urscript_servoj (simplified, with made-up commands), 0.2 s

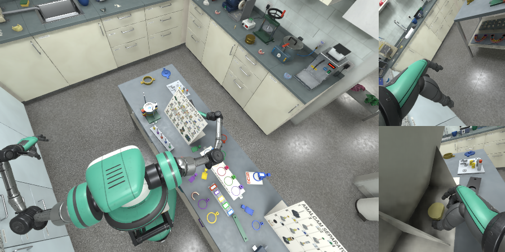R joints -13 67 29 68 127 -82 -27, 392 -520 41, -9 75 -65, 99 12 0, 46, tips 15 5 124, 15 88 126, 6 44 74, -10 40 66, -21 39 60. L joints 27 67 16 109 81 -92 -7, 467 400 202, 0 0 -100, -92 39 0, 94, tips 15 8 124, 23 -99 126, 7 -102 126, -10 -40 66, -22 -39 60. Torso joints 211. Base. Camera -141 -129 1214, 38 -27 -88, -41 -91 10
right: servoj([-0.2316, 1.1667, 0.5125, 1.1947, 2.2196, -1.4390, -0.4702])
right: rq_move(133)
right: set_thumb([0.015, 0.005, 0.124])
right: set_index([0.015, 0.088, 0.126])
right: set_middle([0.006, 0.044, 0.074])
right: set_ring([-0.010, 0.040, 0.066])
right: set_little([-0.021, 0.039, 0.060])
left: servoj([0.4786, 1.1622, 0.2736, 1.9001, 1.4204, -1.6061, -0.1151])
left: rq_move(6)
left: set_thumb([0.015, 0.008, 0.124])
left: set_index([0.023, -0.099, 0.126])
left: set_middle([0.007, -0.102, 0.126])
left: set_ring([-0.010, -0.040, 0.066])
left: set_little([-0.022, -0.039, 0.060])
set_torso([0.211])
set_base([0.000, 0.000, 0.0000])

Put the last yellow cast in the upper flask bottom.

right: servoj([-0.2746, 1.1580, 0.5176, 1.2293, 2.2345, -1.4040, -0.4785])
right: set_thumb([0.015, 0.004, 0.124])
right: set_middle([0.007, 0.044, 0.074])
left: servoj([0.4807, 1.1632, 0.2733, 1.8998, 1.4217, -1.6068, -0.1146])
left: set_index([0.024, -0.102, 0.125])
left: set_ring([-0.010, -0.040, 0.065])
left: set_little([-0.021, -0.039, 0.060])
set_base([0.000, 0.000, 0.0001])
